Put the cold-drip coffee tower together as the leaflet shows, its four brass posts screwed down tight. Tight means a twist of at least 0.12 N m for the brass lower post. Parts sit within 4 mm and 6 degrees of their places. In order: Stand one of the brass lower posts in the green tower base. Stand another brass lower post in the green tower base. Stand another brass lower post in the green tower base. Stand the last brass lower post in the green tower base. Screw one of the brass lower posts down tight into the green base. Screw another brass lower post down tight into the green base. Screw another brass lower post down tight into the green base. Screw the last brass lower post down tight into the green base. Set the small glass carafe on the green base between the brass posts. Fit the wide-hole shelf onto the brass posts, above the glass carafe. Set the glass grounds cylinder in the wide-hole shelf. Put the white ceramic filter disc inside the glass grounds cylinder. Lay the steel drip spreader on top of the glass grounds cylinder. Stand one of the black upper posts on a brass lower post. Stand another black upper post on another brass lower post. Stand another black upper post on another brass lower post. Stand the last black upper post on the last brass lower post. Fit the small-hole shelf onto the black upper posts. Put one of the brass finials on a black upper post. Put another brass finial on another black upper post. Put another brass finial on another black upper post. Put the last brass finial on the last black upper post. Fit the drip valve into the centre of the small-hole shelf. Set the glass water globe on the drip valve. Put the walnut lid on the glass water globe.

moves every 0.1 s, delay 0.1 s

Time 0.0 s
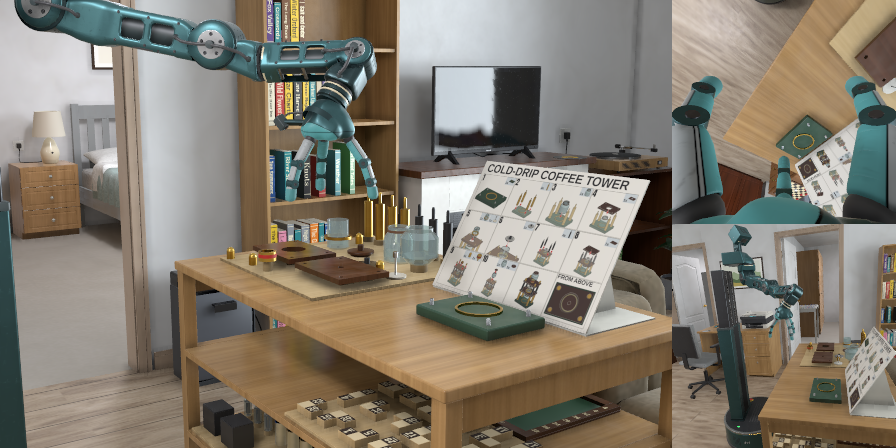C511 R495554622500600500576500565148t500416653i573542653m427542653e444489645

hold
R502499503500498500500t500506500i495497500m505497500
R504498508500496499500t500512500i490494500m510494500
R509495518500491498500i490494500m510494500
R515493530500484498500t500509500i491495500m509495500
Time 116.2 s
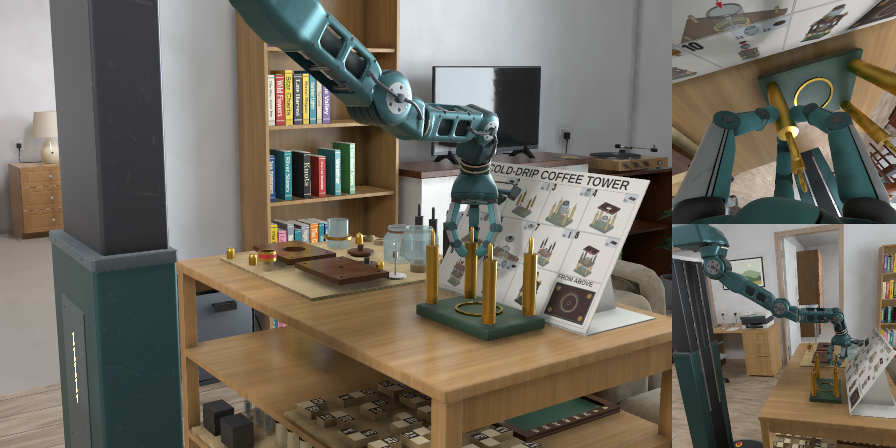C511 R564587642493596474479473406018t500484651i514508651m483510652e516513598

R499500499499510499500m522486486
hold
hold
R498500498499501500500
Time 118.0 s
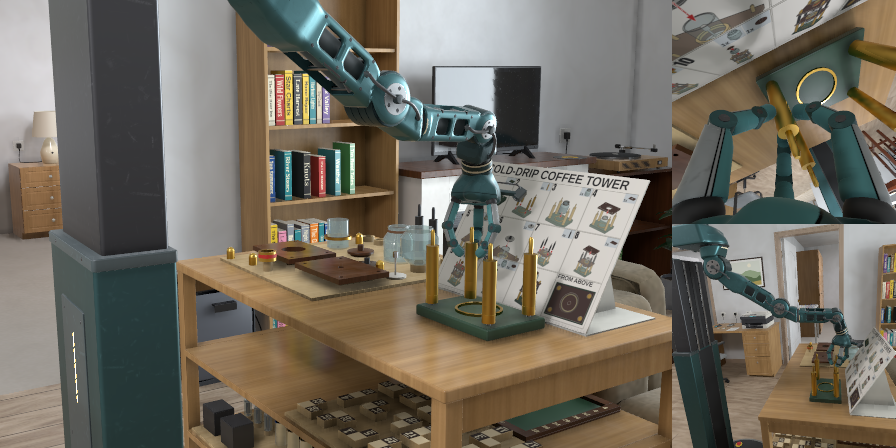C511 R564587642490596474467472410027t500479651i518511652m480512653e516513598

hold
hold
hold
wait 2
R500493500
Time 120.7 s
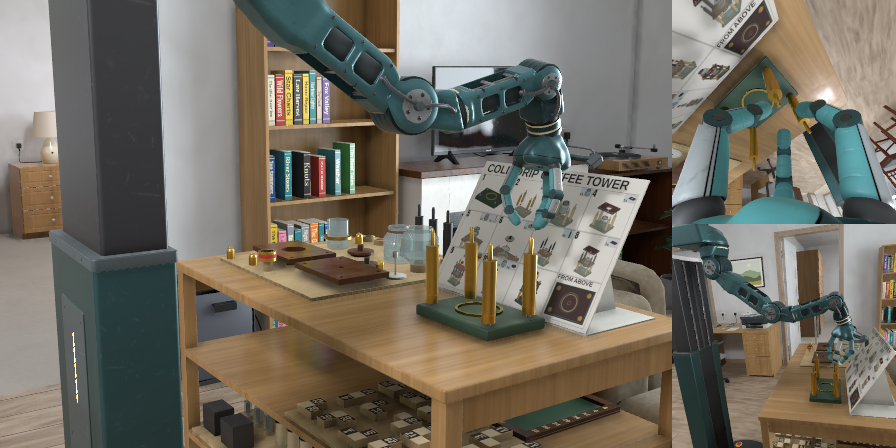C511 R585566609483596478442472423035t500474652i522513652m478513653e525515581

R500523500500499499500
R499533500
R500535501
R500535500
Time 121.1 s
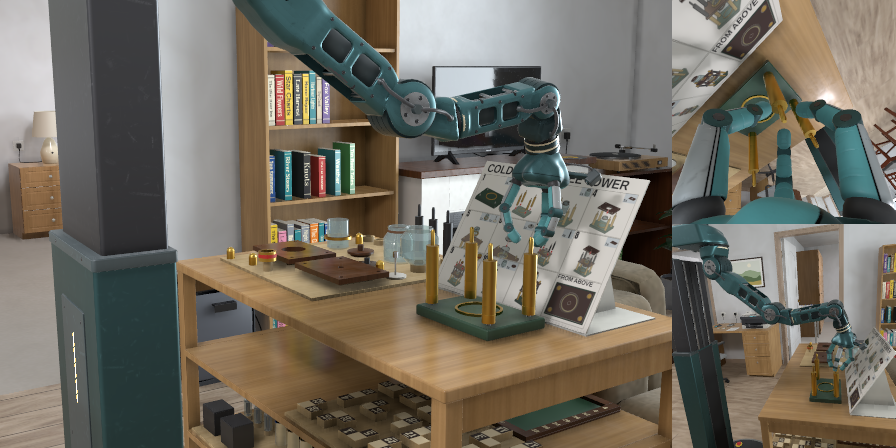C511 R585578609484596478443472423035t500474652i522513652m478513653e524516580

R500530500500498500500
R500520500500488500500
R500509501500475499500
R499503501501459499500
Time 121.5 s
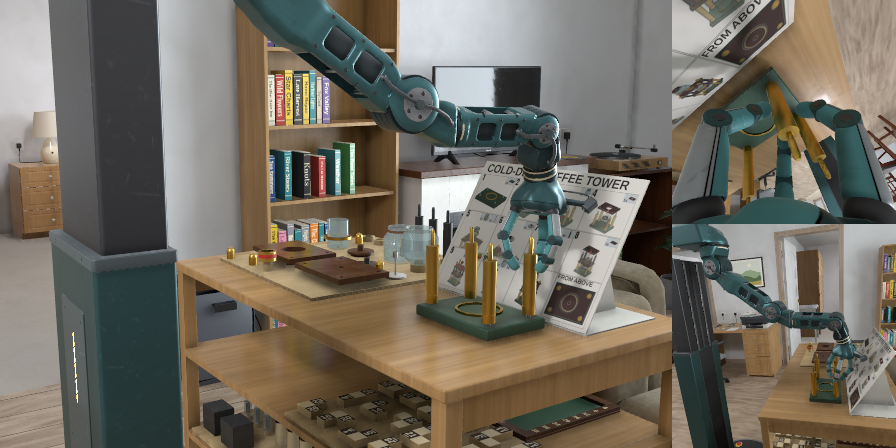C511 R585587609488596475457472414035t500474652i522513652m478513653e526515581

R497501500500446500500
R497499500500440500500
R498499500500438501500
R499500499500438501500
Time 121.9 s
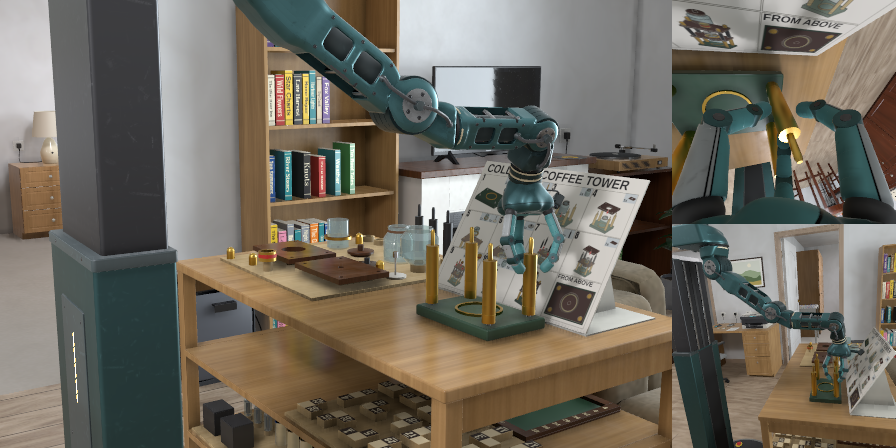C511 R584587609507596473522472407035t500474652i522513652m478513653e525515581

R499500499500439501500
R499500498500439500500
R499499498500439500500
R499500498499439501500
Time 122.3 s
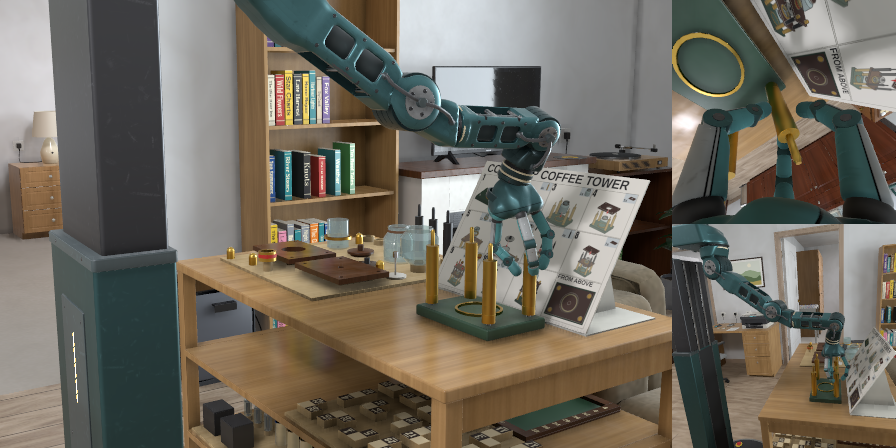C511 R585587609526596488586472458035t500474652i522513652m478513653e526514581

R500500498499439501500
R501499499500438500500
R500500499500438500500
R500500499499439500500
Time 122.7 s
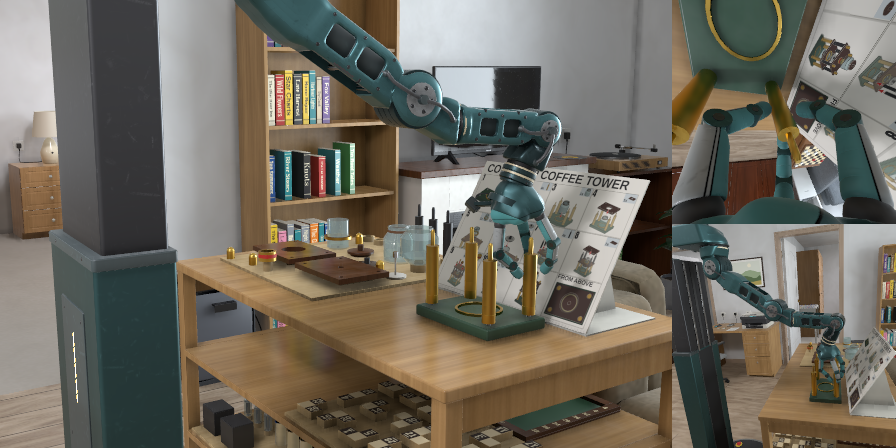C511 R585587609526596512587471540035t500474652i522513652m478513653e527513581

R501500499499439500500
R502499500499439500500
R501500500499438500500
R501500501499438500500
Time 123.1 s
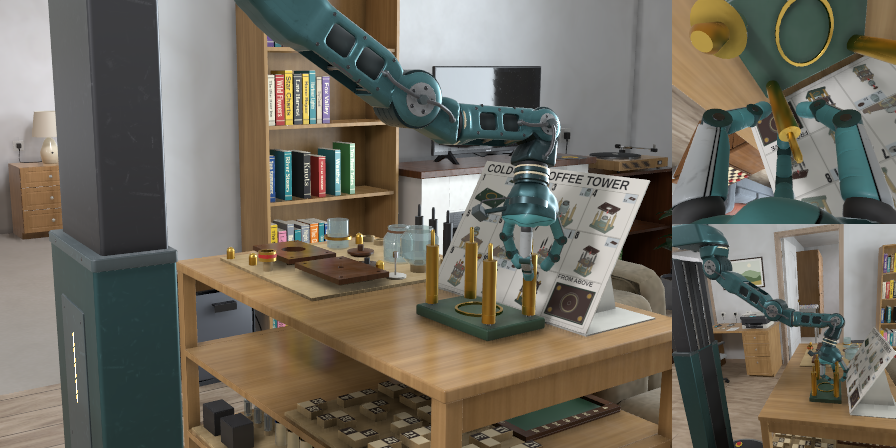C511 R585587609505596527515472595035t500474652i522513652m478513653e527513582

R501501500500439500500
R502500501500439500500
R501500501500439500500
R501499502500439499500
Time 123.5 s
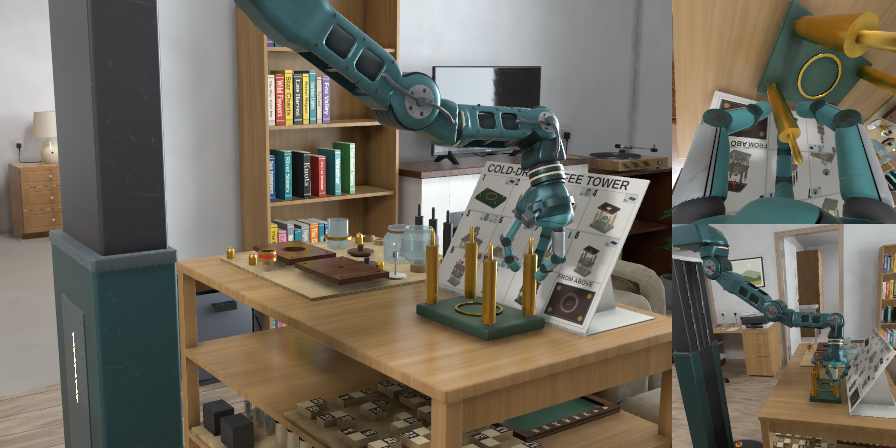C511 R585587609481596521437472572035t500474652i522513652m478513653e526514582

R501500502500441499500t500503500i498499500m503498500
R501500501500451499500t500508500i493496500m508496500
R501500501500464500500t500512500i490494500m510494500
R500501500500480500500t500502500i499499500m502499499
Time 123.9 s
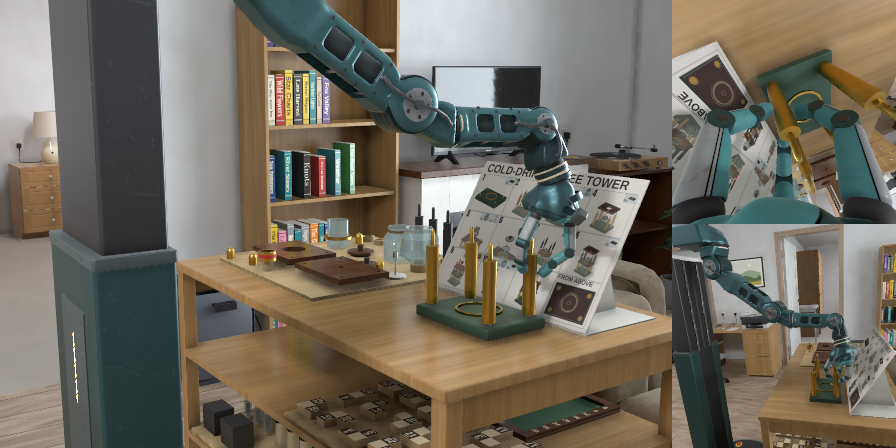C511 R585587609473596504405473514023t500480653i517510653m483510653e525515581

Rt500505498i494496497m507496496
Rt500509494i487493492m513493492
Rt500509496i489493494m512493494
hold
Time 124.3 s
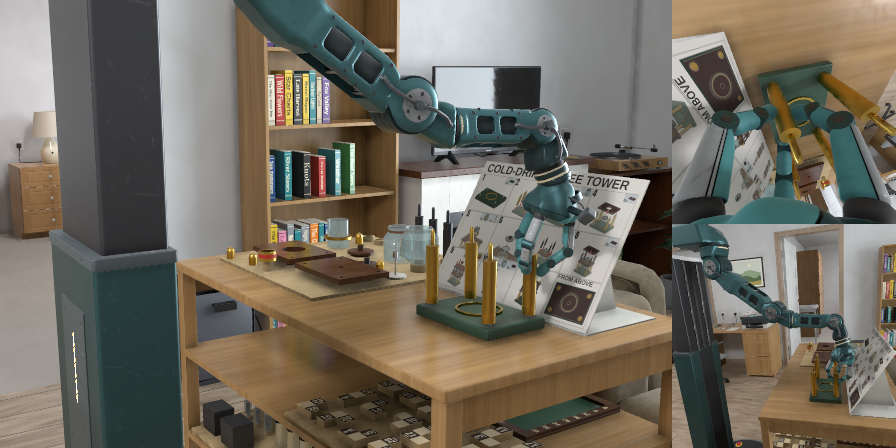C511 R585587609473596502404473508020t500482652i516509652m485509652e525515581

R500499500500500500500t500507497m510494495
R500499500500502500500
R500501499500512500500
R499502499500525500500
R499502498500542500500
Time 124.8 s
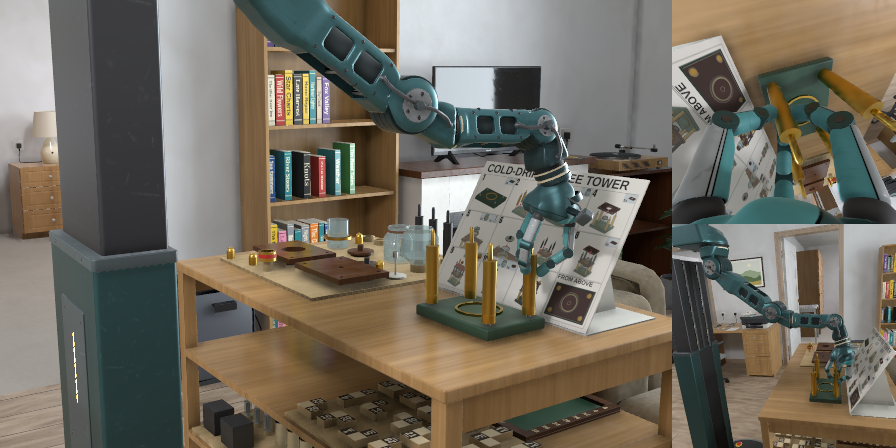C511 R585587609474596507407473524020t500482652i516509652m485509652e525515581

R498502498500554500500t500508496i488493494m512493494
R498502498500560500500t500510496i487492493m513493493
R498502499500562501500t500511495i485492492m515492492
R497502500500562501500
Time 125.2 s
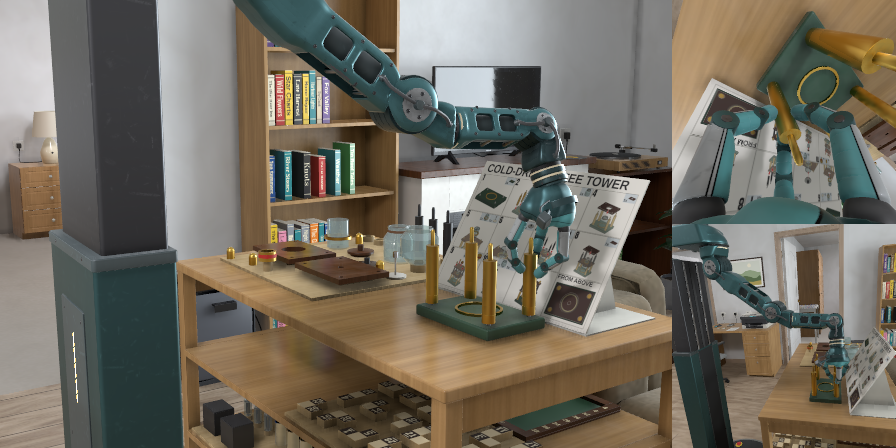C511 R585587609487596525453472584019t500482651i516509651m485509651e526514581

R497501500500562501500
R497501501500562501500
R498502502500562501500
R498501502500562501500
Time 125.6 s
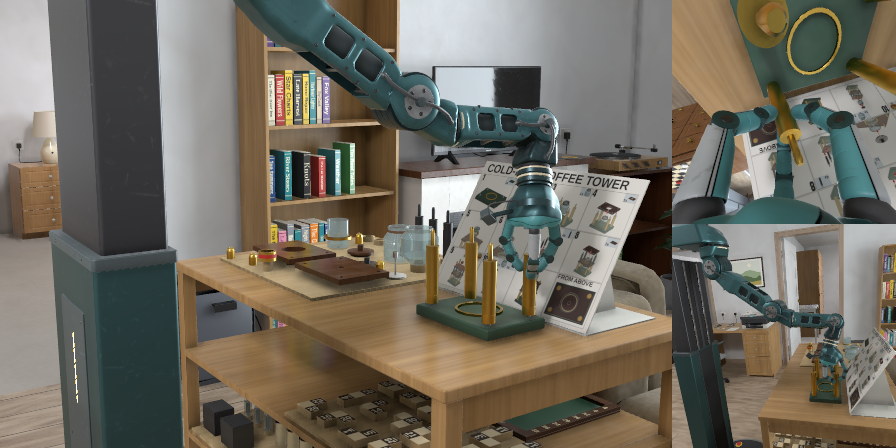C511 R585587609511596526535472589019t500482651i516509651m485509651e526513582

R498501502500562501500
R499502503501561501500
R500502503501561500500
R500501503501562500500
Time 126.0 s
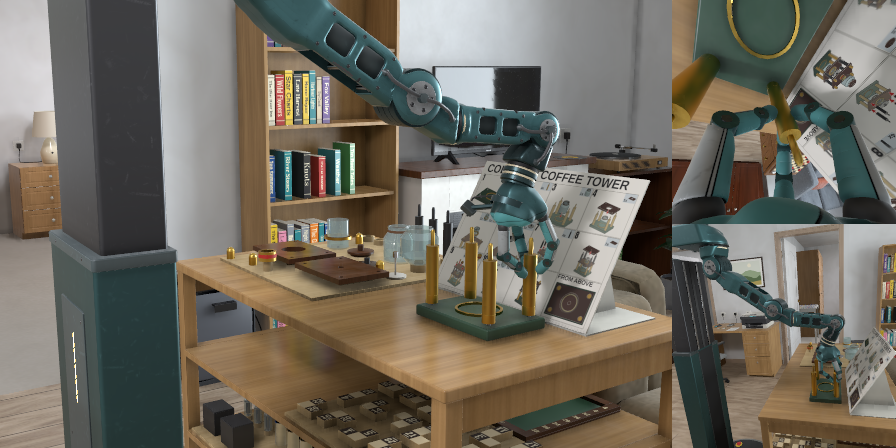C511 R584587609527596508591472531019t500482651i516509651m485509651e527512582

R501501503501562500500
R502502503501562500500
R502501503502562500500
R502501502502562499500
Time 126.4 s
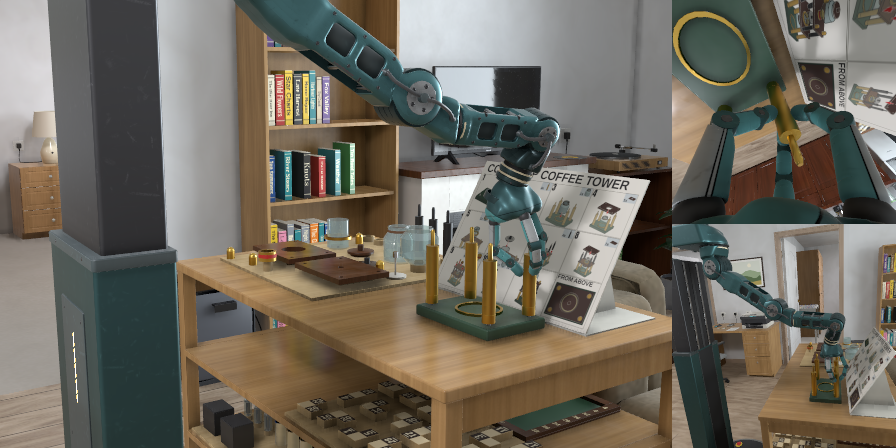C511 R584587609524596484581472449019t500482651i516509651m485509652e527512582

R503502502501562499500
R503502501501561500500
R503501500501561500500
R503501500501561499500
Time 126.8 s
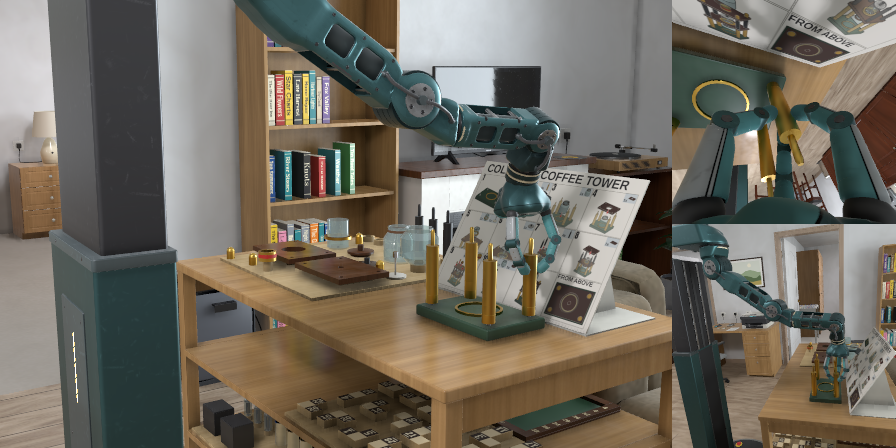C511 R584588609506596473523472407019t500482651i516509651m485509652e527513581

R503502499500560499500
R502501499500549499500
R502501499500536499500t500508497i489494495m511494495
R501502499500519499500t500503499i496498499m504498499
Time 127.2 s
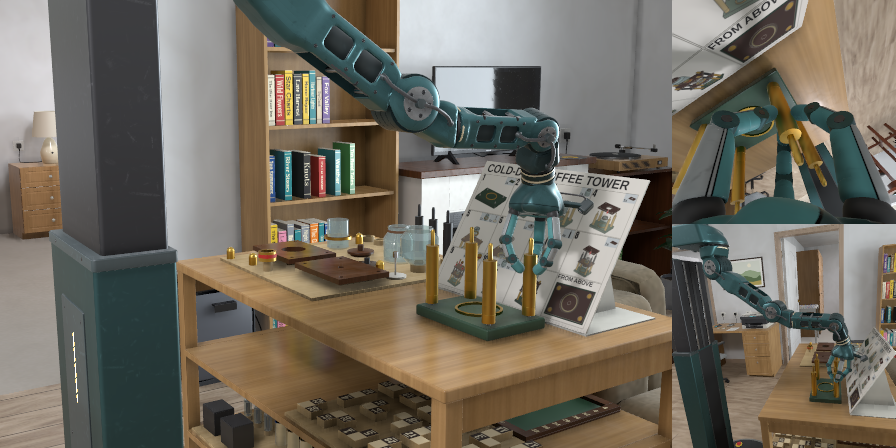C511 R585588609486596476452473417019t500482651i516509651m485509652e526514581

R500501500500505500500t500499500i501500500m499500500
R500501500499489500500
R499502500499474500500t500498500i501501500m499501500
R498501500499458500500t500498500i502501500m498501500
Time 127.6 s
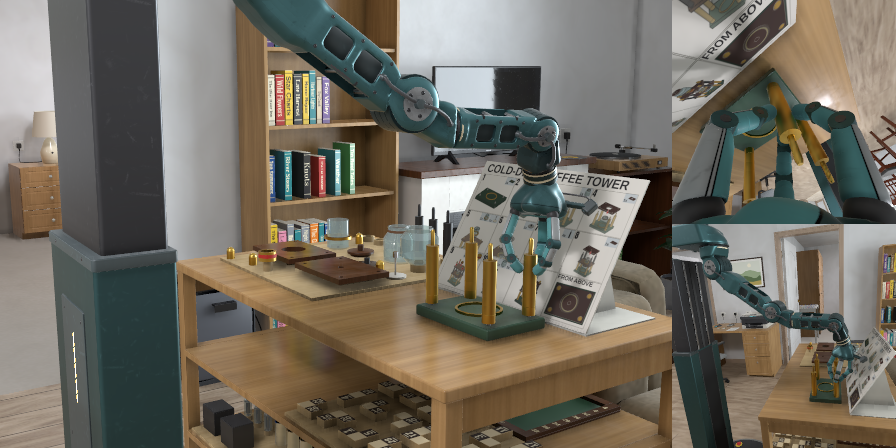C511 R585588609486596476451472417023t500481652i517510652m483510652e526514581

R498500500500446500500t500496500i504502500m497502500
R498499500500440500500t500496499i503501499m497502499
R498499499500438500500t500497500i502501500
R498499499500438501500i501501500m498501500
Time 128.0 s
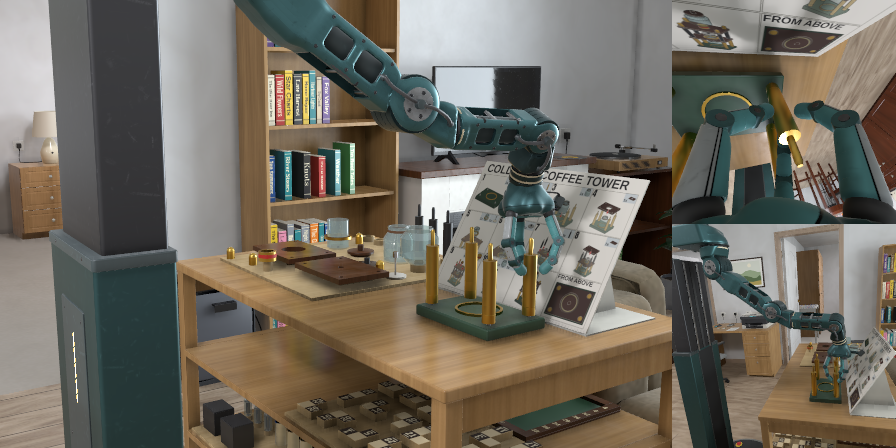C511 R585588609511596473533471410030t500476651i520512651m480511651e526514581

R498500499500439501500t500499501i502501501m498501501
R499500499500439501500t500499501
R499499498500439500500
R500498498500439500500t500499500
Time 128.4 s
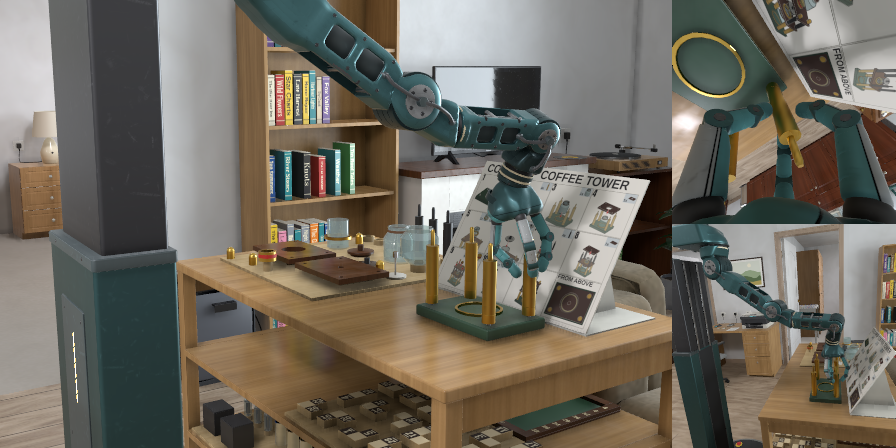C511 R585588609527596491590472468034t500475652i522513652m479512652e527513581

R499500498499439500500
R501499499499438500500
R501499499499438501500
R501499499499439501500
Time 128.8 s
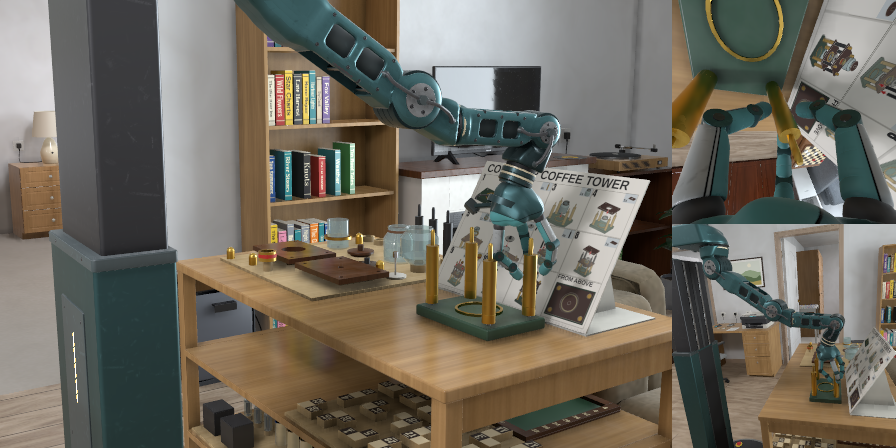C511 R585587609524596514582472549034t500474652i522513652m478512652e527512582

R501500499499439500500
R501500500500439500500
R501499500500438500500
R501499500499438500500
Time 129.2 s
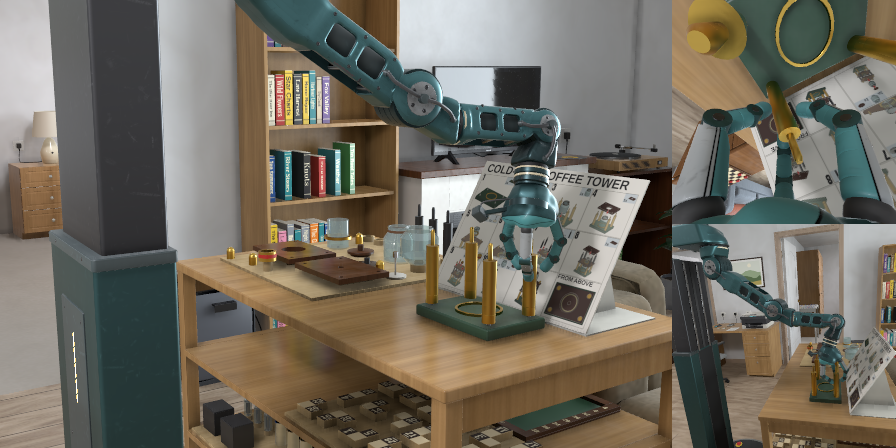C511 R585587609504596528515472595034t500474652i522513652m478512652e527513582

R501500501499439499500
R501500502500439500500
R501500501500439500500
R502499501500439500500
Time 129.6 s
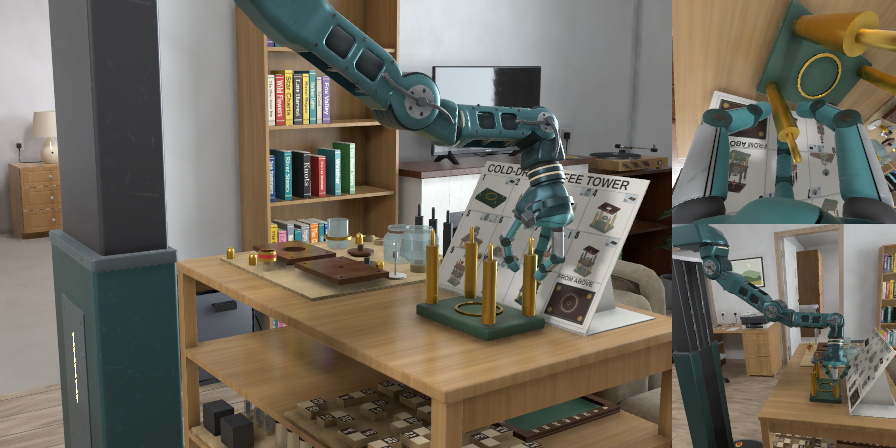C511 R585587609481596521437472572034t500474652i522513652m478512652e526514582

R501500501500441499500t500502500i498499500m502499500
R501500501500451499500t500508500i493496500m507496500
R500500501500464499500t500511500i490494500m510494500
R500500501500480500500t500504500i498499500m502499500
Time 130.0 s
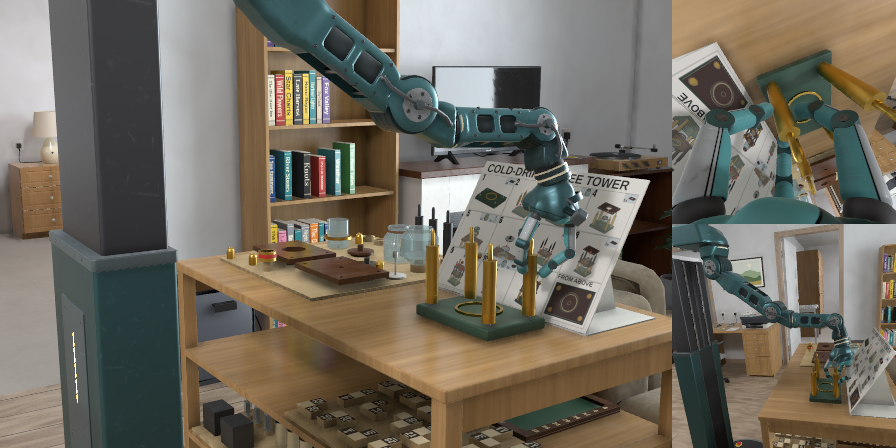C511 R585587609473596504405473514023t500480652i517510653m483510653e525515581

Rt500503498i494497497m506497497
Rt500508495i489493493m512493493
Rt500512494i484491491m516491491
hold
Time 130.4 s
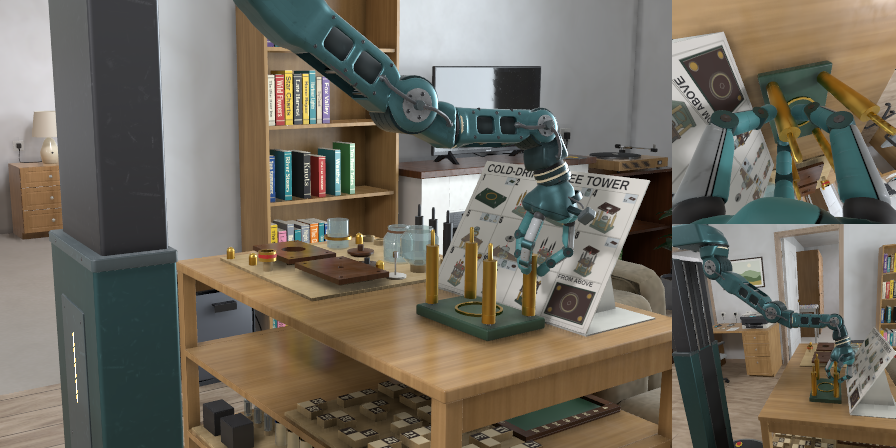C511 R585587609473596502404473508019t500482651i516509652m485509652e525515581

hold
R500499499500512500500
R500499499500526500500
R499499498500542500500
R499499498500554500500
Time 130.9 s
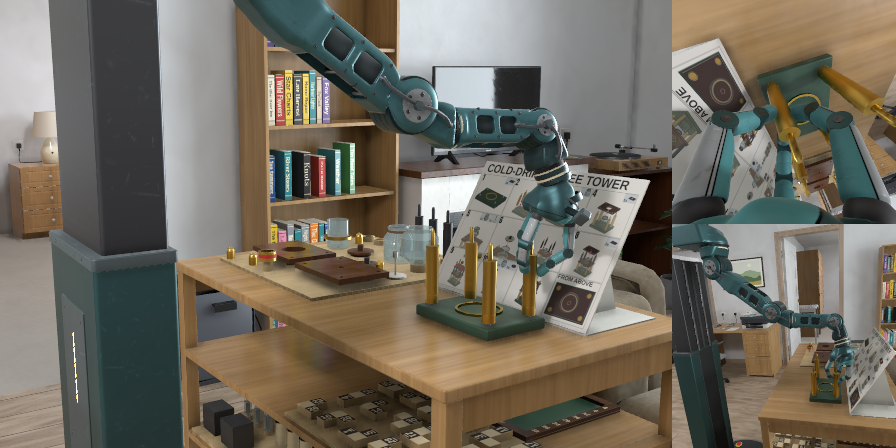C511 R585587609473596507407473524019t500482651i516509651m485509652e525515581

R498500498500560500500
R498499499500561500500
R497499500500562500500
R498500500500562500500
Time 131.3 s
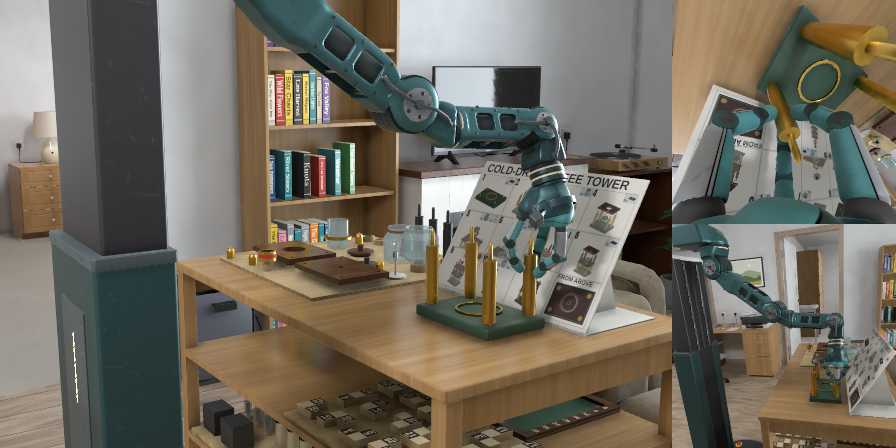C511 R585587609490596526463472589019t500482651i516509651m485509652e526514582

R498499501500561500500
R498499501500561501500
R498499502501561501500
R499499502501562500500
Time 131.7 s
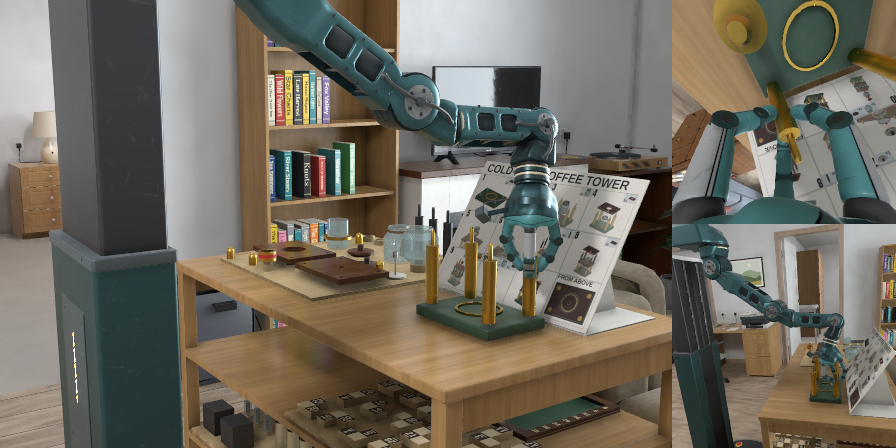C511 R585587609513596524544473585019t500482651i515509651m485509652e527513582

R499499502501562500500
R500499503501561500500
R500499503501561500500
R501499503500561500500
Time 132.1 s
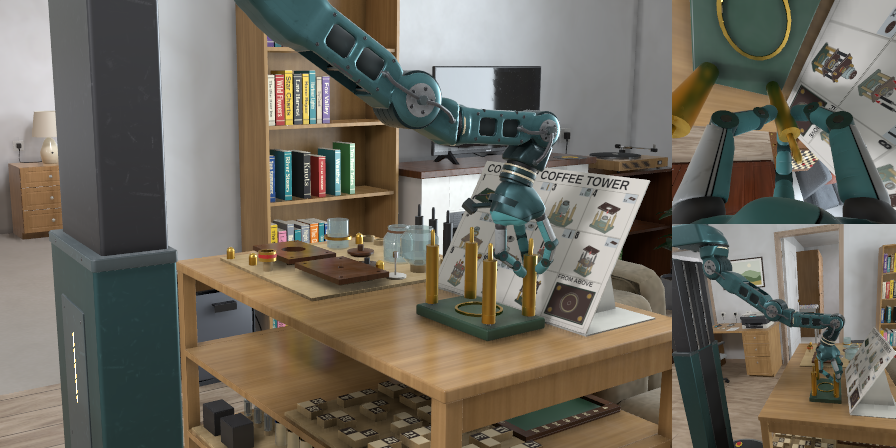C511 R584587609527596508591472530019t500482651i515509651m485509652e527513582

R501500502501562500500
R502500502501562500500
R502499502501561499500
R502499501500561499500
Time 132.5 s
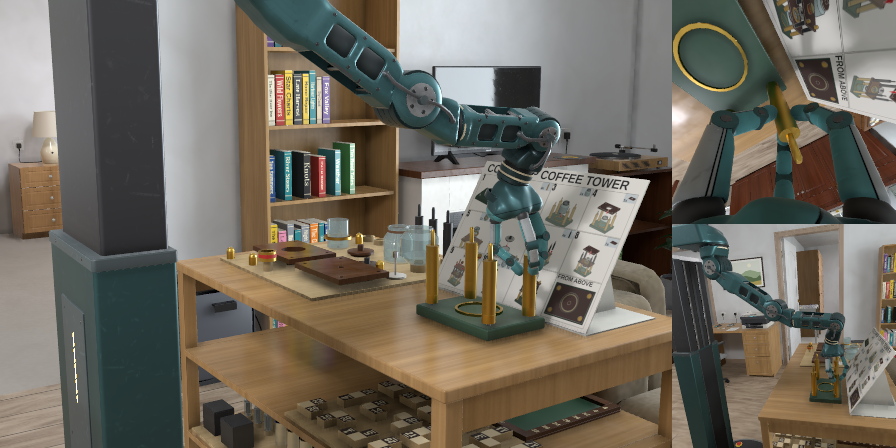C511 R584587609523596485581472449019t500482651i515509651m485509652e527513582

R503500501500561499500
R503500501501562500500
R503499500501562499500
R503499499500559499500
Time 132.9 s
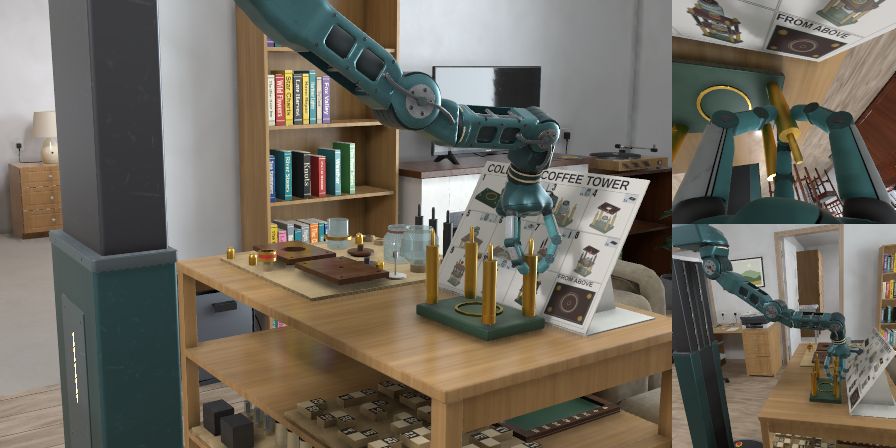C511 R585587609500596472502472404019t500482651i515509651m485509652e526514581

R502500500500549499500
R501500500500536499500t500508497i490494495m511493494
R501499500500519499500t500502499i496498498m504497498
R500499500500504500500t500499500i501500500m499500500
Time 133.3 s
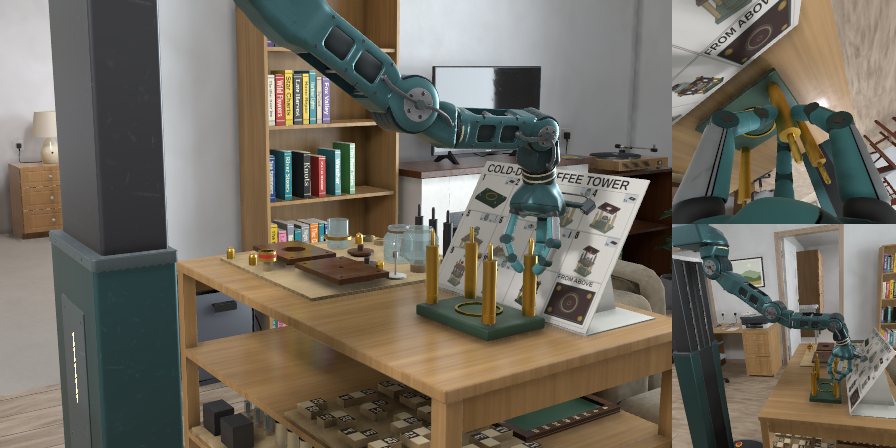C511 R585587609485596477448472419019t500482651i516509652m485509652e525515581

R500500500500488500500t500499500m499501500
R499500500500475500500t500498500i501501500m499501500
R498500500499459500500t500497500i502501500m499501500
R497500500499446500500t500496500i504502500m497501500
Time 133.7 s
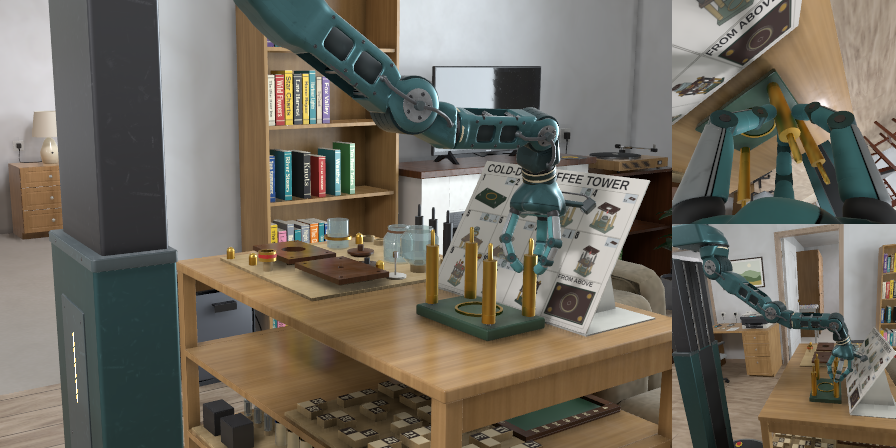C511 R585587609488596476457473414024t500480652i517510652m482510653e525515581

R497500500500440500500i503502500
R497500499500439501500m497502500
R498500499500438501500t500498500i502501500
R499500499500438501500t500498501m498501500
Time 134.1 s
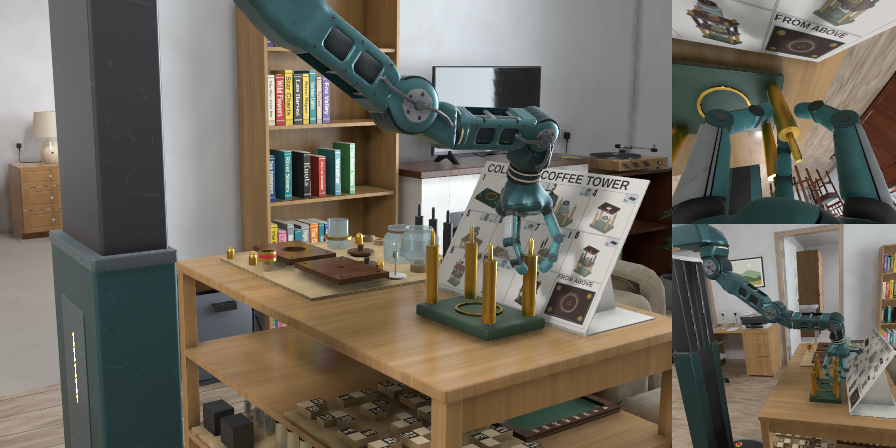C511 R584587609513596475542472414031t500476652i520512652m479512653e526514581

R499500498500439501500
R499500498499439500500
R499499498500439500500
R499500499500439500500i501500501
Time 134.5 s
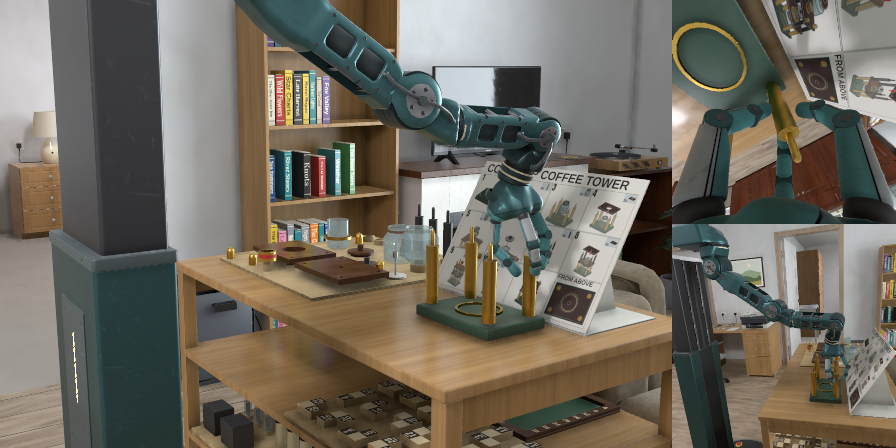C511 R585587609527596491590472468034t500475653i521512652m478513653e527513581

R501499498499439500500
R501499499499438500500
R501499499499438501500
R501500499499439501500
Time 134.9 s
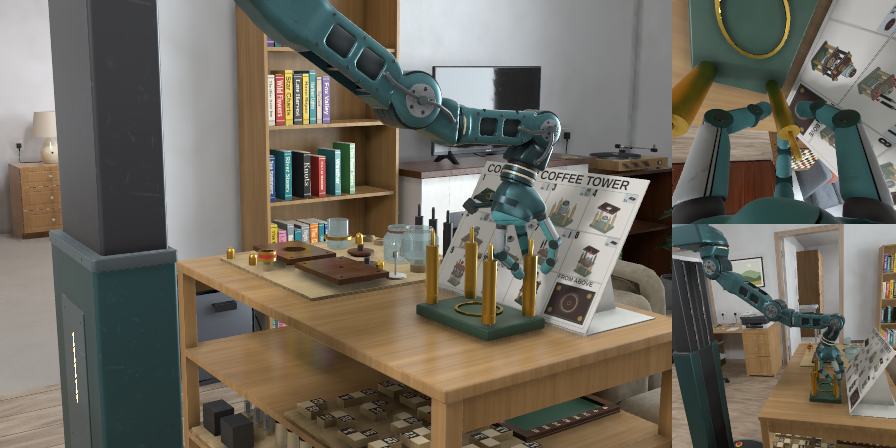C511 R585587609523596517577472558035t500474653i522513653m478513653e527513582

R501500500499439500500
R501500500500439500500
R501500501500438500500
R501500501500438500500
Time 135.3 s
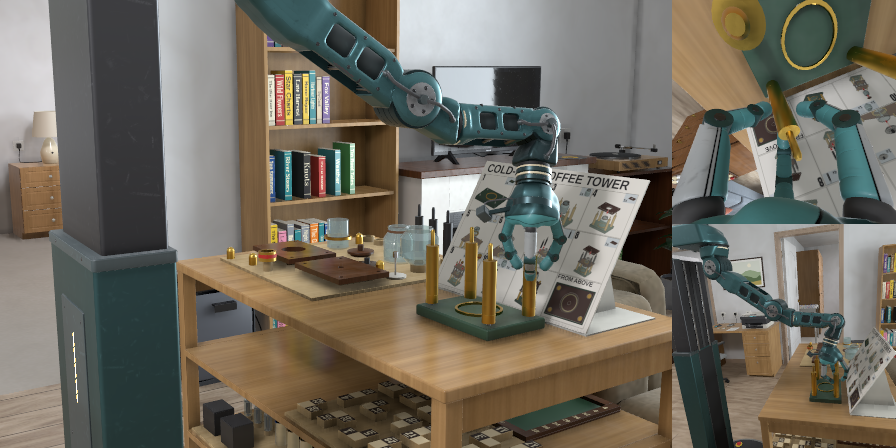C511 R585587609501596528505472596035t500474653i522513653m478513653e527513582

R501500501499439499500
R502500501500439499500
R501500502500439500500
R501500502500441500500t500503500i497498500m503498500
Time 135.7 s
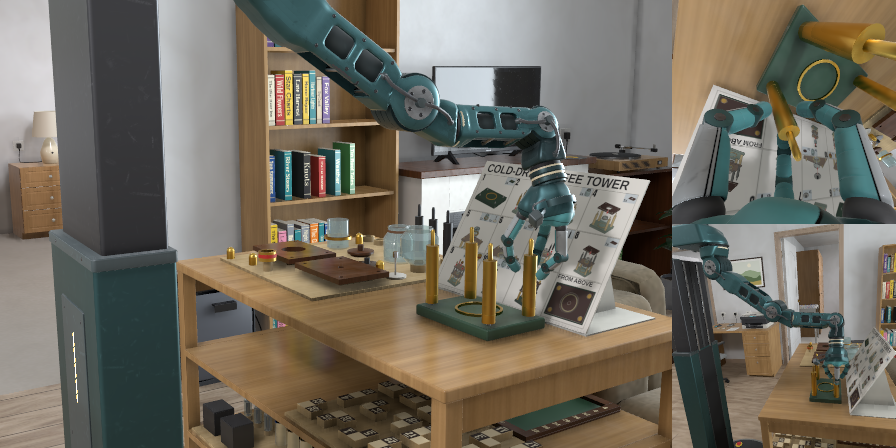C511 R585587609479596519429472565035t500474653i522513653m478513653e526514582

R501500501500451499500t500509500i492495500m508496500
R501500500500464499500t500506499i496498499m504498499
R500500500500480499500t500505498i493496497m507496497
Rt500508496i488493494m511494494
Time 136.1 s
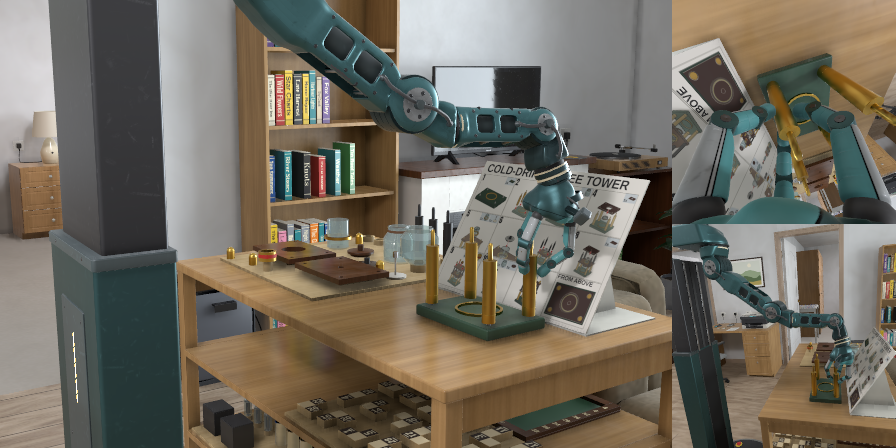C511 R585587609473596502404473510023t500481652i518510653m483510652e525515581

Rt500511495i485492492m514492493
Ri486492493
hold
hold
R500500499500512501500t500510495m513492493
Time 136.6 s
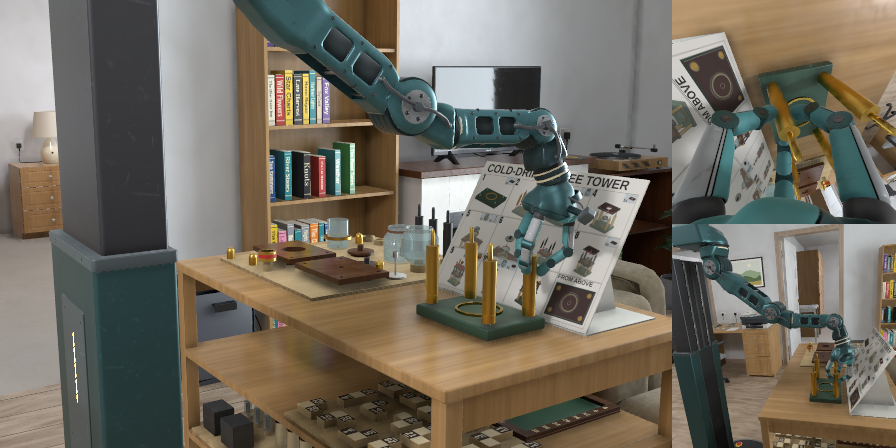C511 R585587609473596502404473508020t500482651i516509652m485509651e525515581

R500500499500526501500t500511495i486492492
R499500499500543500500
R498499498500554500500i485491492m514492493
R498499498500560500500
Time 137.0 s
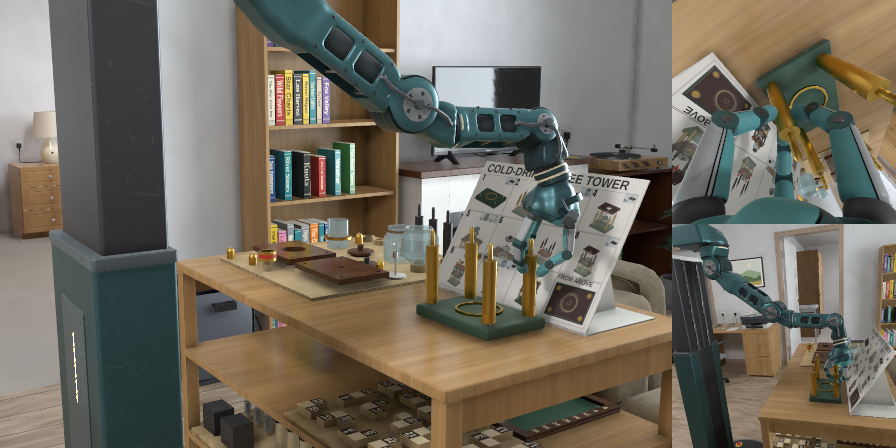C511 R585587609478596516422473556019t500482651i516509652m485509651e525515581

R498500499500562500500
R497500500500562500500
R497500500500561500500
R498500501500561501500
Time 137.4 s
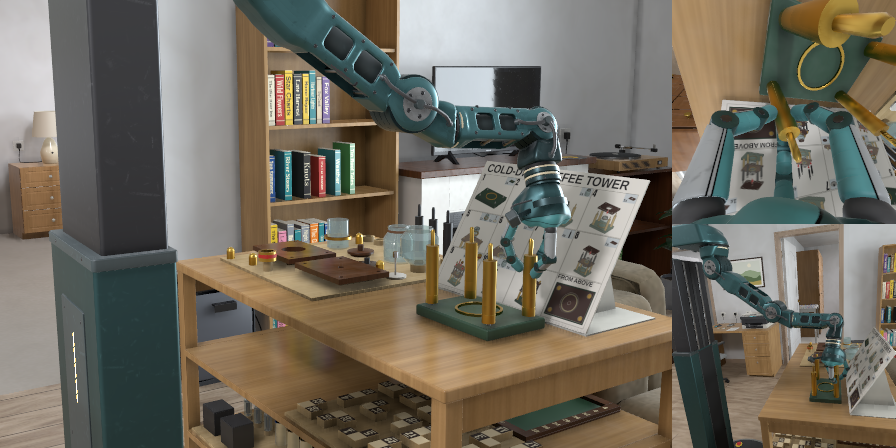C511 R585587609499596528493472596019t500482651i515509652m485509651e525514582

R498500501500561501500
R498499502501562501500
R499499502501562500500
R499500503501561500500
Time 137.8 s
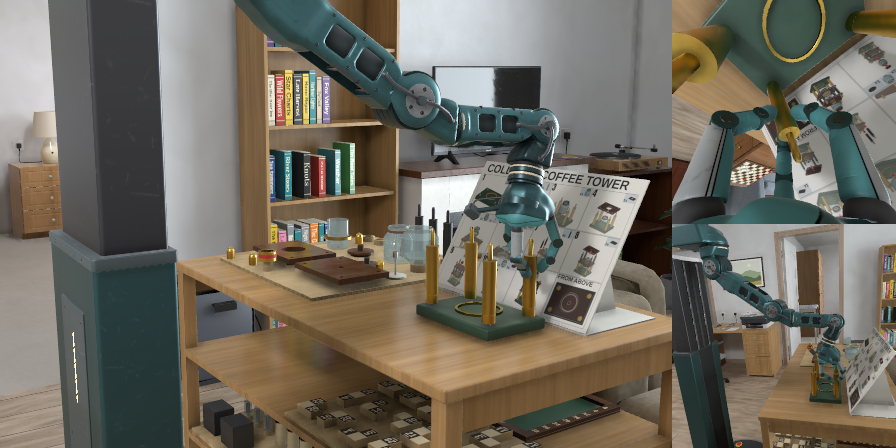C511 R584587609521596518570472566019t500482651i515509652m485509652e526513582

R500500503501561500500
R500500503501561500500
R501500503501562500500
R502500503501562500500
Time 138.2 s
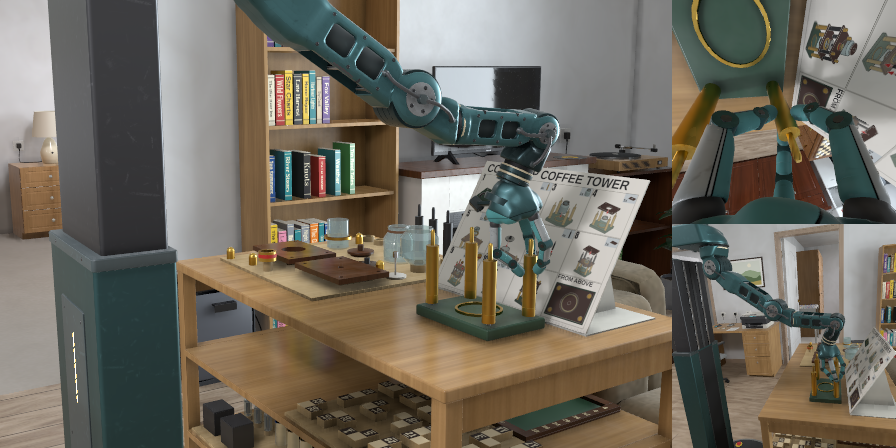C511 R584587609528596499596472500019t500482651i515509652m485509652e527513582

R502500502501562500500
R502500502501561499500i486491492m514491492
R502500501501561499500
R503500501501561499500
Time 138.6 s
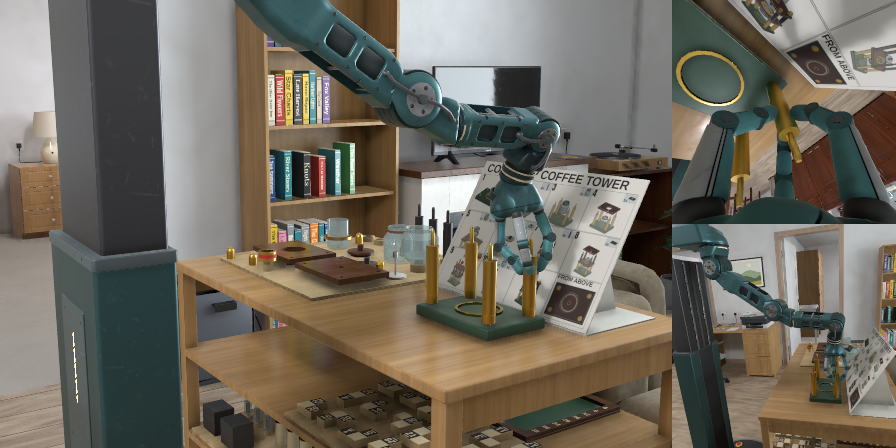C511 R584587609515596476552472419019t500482651i515509652m485509652e526513581

R503500500501562499500
R503500500500561499500
R503500499500559500500
R502500499501549499500
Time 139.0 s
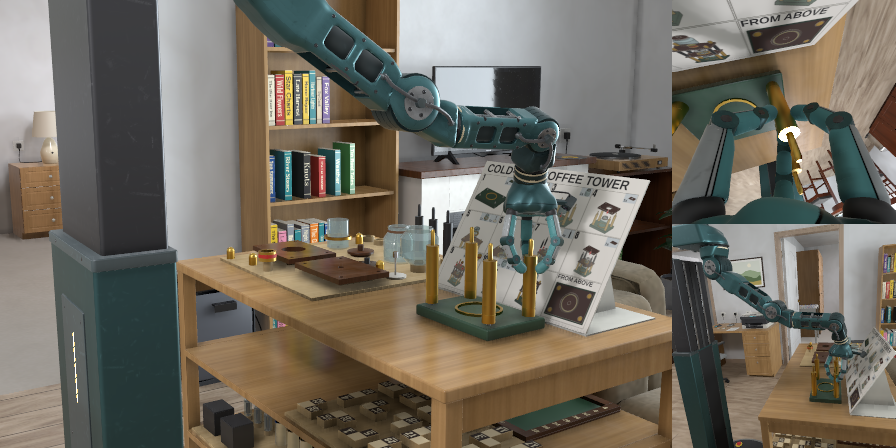C511 R585587609491596473472472408019t500482651i515509652m485509652e526514581

R501500499500536499500t500508496i490493494m511493494
R501500500500519499500t500503499i496498498m504497498
R500500500500505500500t500499500i501500500m499500500
R499500500500489500500t500499500m499501500
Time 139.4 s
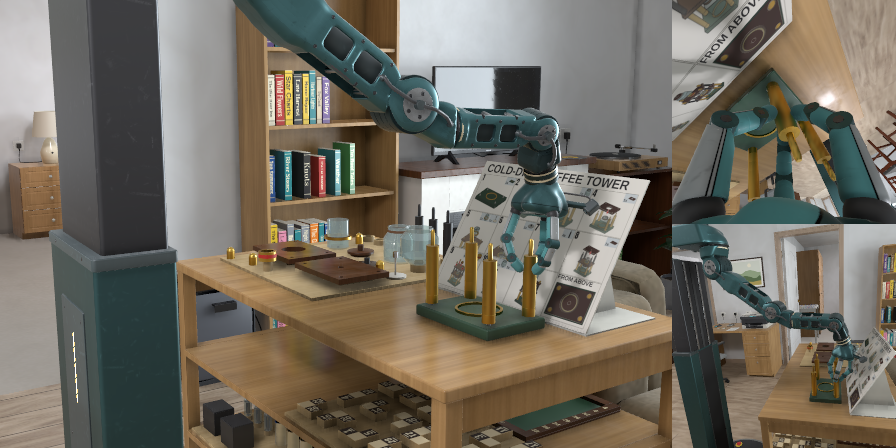C511 R585587609484596478443473422021t500482651i516509652m484509652e526515581

R499500500499475500500t500498500i501501500m499501500
R498500500499458500500t500498500i502501500m498501500
R497500500500446500500t500496500i503502500m497502500
R497500500500440500500t500496500
